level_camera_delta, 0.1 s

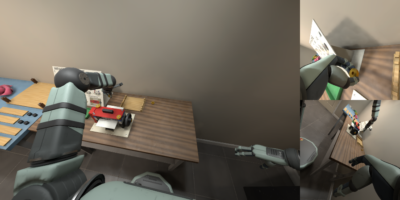R 429 497 92, 0 100 0, -81 0 58, 79, tips 13 -7 104, 20 85 106, 5 85 105, -9 34 55. L -317 567 545, 0 100 0, 74 0 -68, 20, tips 12 -23 104, 21 -55 106, 5 -55 105, -8 -35 48. Base. Camera 685, 0 75 66, 100 0 0

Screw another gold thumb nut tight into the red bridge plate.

R500500500500500500501t500500500i500499500m500500500r500500500 L491469464499470500485t501484495i498510497m500507498r500500500 B500500500
